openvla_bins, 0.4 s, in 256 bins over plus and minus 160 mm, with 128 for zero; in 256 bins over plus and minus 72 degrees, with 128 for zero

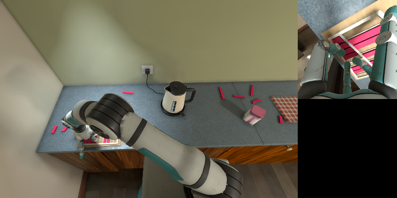R -369 244 883, 0 58 81, 98 -16 12, 27, tips 0 -22 132, 111 -36 131, 13 18 133, -13 18 133, -112 -36 130. Base. Camera 904, 0 -59 -81

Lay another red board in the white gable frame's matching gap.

182 120 140 128 111 106 45 128 128 128 128 128 128 128 128 128 128 128 128 128 128 128 128 128 128
